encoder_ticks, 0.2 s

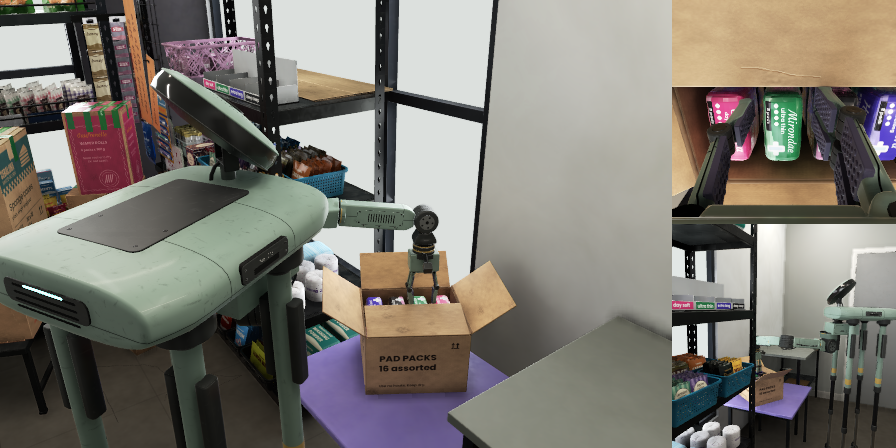R joints -25 98 98 86 77 83 93, 760 -179 781, -7 -4 -100, -48 88 0, 56. Torso joints 599. Base. Camera -601 -632 1641, 81 44 -40, 47 -88 -2
1761,3166,3159,3023,2919,2995,3101,56,599,0,0,2048

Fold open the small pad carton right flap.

1760,3155,3142,2994,2881,3015,3123,56,599,0,0,2048
